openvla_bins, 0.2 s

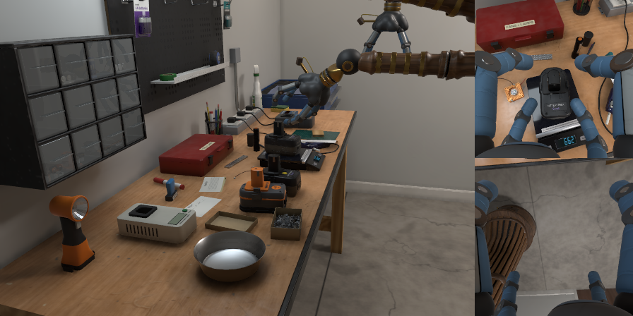R 575 -379 1551, 0 94 34, 93 -12 34, 195, tips 0 -110 179, 109 0 179, 0 109 179, -109 0 179. L 181 -176 1453, -62 47 63, 2 -80 61, 90, tips 0 55 179, 54 0 179, 1 -55 179, -55 0 179. Camera 520, -5 -95 -32

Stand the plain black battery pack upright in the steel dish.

128 128 128 128 128 128 255 128 128 128 128 128 128 128 128 128 128 128 128 127 132 132 132 121 130 106 128 125 128 124 128 128 128 132 128 132 128 128
